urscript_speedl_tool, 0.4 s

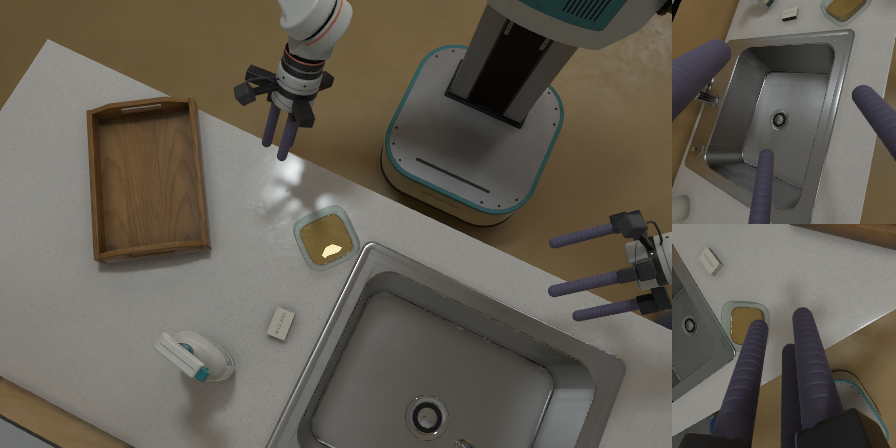R -88 974 364, -27 83 -49, -93 -10 34, 28. L 344 892 121, -82 55 -16, 0 28 96, 116. Camera 1158, 1 97 23, 100 -1 0

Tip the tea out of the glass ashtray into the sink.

speedl(in_tool([0.013, -0.131, 0.129, -0.33, -0.28, -0.47]), a=5) # right
rq_move(194) # right
speedl(in_tool([-0.001, 0.000, -0.001, 0.00, 0.00, 0.00]), a=5) # left
rq_move(0) # left
